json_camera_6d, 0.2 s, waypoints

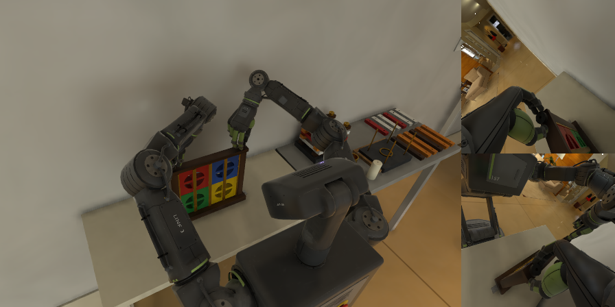R 43 -39 1102, -6 75 66, -54 53 -65, 29, tips 14 25 124, 24 68 125, 7 69 126, -10 40 66, -22 39 59. L -190 38 994, -5 75 66, 90 -25 35, 27, tips 15 -24 124, 24 -65 125, 6 -68 124, -10 -43 56, -22 -41 51. Base. Camera 1736, 5 -75 -66
{"right": {"position": [0.043, -0.039, 1.102], "rotation": [0.838, 0.397, -0.375, -0.543, 0.529, -0.652], "gripper": 0.029, "thumb": [0.014, 0.025, 0.124], "index": [0.024, 0.068, 0.125], "middle": [0.007, 0.069, 0.126], "ring": [-0.010, 0.040, 0.066], "little": [-0.022, 0.039, 0.059]}, "left": {"position": [-0.190, 0.038, 0.994], "rotation": [-0.425, -0.609, 0.669, 0.904, -0.248, 0.348], "gripper": 0.027, "thumb": [0.015, -0.024, 0.124], "index": [0.024, -0.065, 0.125], "middle": [0.006, -0.068, 0.124], "ring": [-0.010, -0.043, 0.056], "little": [-0.022, -0.041, 0.051]}, "base": [0.000, 0.000, 0.000]}

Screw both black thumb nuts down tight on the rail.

{"right": {"position": [0.042, -0.039, 1.102], "rotation": [0.837, 0.397, -0.375, -0.543, 0.529, -0.652], "gripper": 0.028, "thumb": [0.015, 0.025, 0.124], "index": [0.023, 0.068, 0.125], "middle": [0.007, 0.068, 0.126], "ring": [-0.010, 0.040, 0.066], "little": [-0.022, 0.039, 0.060]}, "left": {"position": [-0.190, 0.038, 0.994], "rotation": [-0.425, -0.609, 0.670, 0.904, -0.248, 0.348], "gripper": 0.028, "thumb": [0.015, -0.025, 0.124], "index": [0.024, -0.067, 0.125], "middle": [0.006, -0.068, 0.125], "ring": [-0.010, -0.041, 0.061], "little": [-0.021, -0.040, 0.056]}, "base": [0.000, 0.000, 0.000]}
